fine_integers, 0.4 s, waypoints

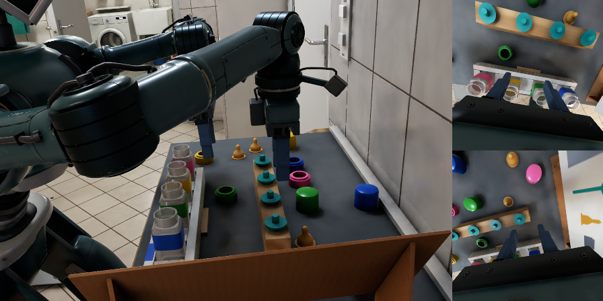R 504 -163 217, 0 0 -100, -3 -100 0, 42. L 378 16 192, 6 -1 -100, -3 -100 1, 67. Base. Camera 434 -766 509, -3 92 -39, 100 -1 -8
50360,-16297,21741,31364,-395,-15,4152,37794,1602,19160,31331,-439,911,6734,0,0,0

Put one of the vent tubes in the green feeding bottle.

49516,-4729,14470,31456,-654,-2,3229,44819,16115,16748,31408,-558,146,6734,13,14,2
